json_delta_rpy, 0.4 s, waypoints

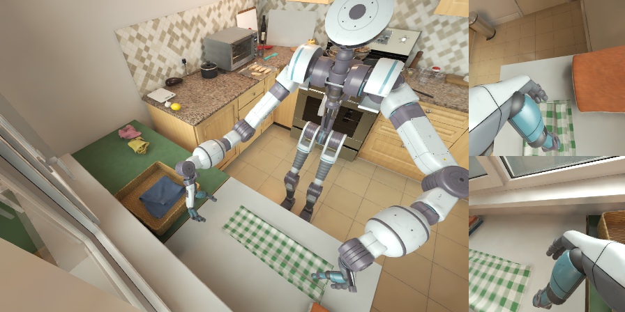R 807 -269 860, -34 61 -71, 92 8 -38, 97, tips 22 1 153, 29 118 155, 6 118 154. L 760 352 865, 28 -52 -81, 40 -71 59, 94, tips 21 -3 154, 30 -116 156, 6 -120 155. Base. Camera 1164 235 1859, -54 -45 -71, -61 79 -4

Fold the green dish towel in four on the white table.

{"right": {"position": {"x": -2.8, "y": 19.8, "z": 7.2}, "rotation": {"roll": -1.7, "pitch": -9.6, "yaw": 6.7}, "grip": 0.63, "thumb": {"thumb_x": 0.0, "thumb_y": 12.0, "thumb_z": 0.0}, "index": {"index_x": 0.0, "index_y": -7.2, "index_z": 0.2}, "middle": {"middle_x": 0.0, "middle_y": -8.0, "middle_z": 0.0}}, "left": {"position": {"x": -9.4, "y": -17.3, "z": 8.3}, "rotation": {"roll": -1.6, "pitch": 6.5, "yaw": 13.6}, "grip": 0.64, "thumb": {"thumb_x": 0.0, "thumb_y": -7.4, "thumb_z": -0.1}, "index": {"index_x": 0.1, "index_y": 10.3, "index_z": -1.2}, "middle": {"middle_x": 0.0, "middle_y": 12.0, "middle_z": 0.0}}, "base": {"forward": 0.1, "left": -0.2, "turn_left": 0.0}}
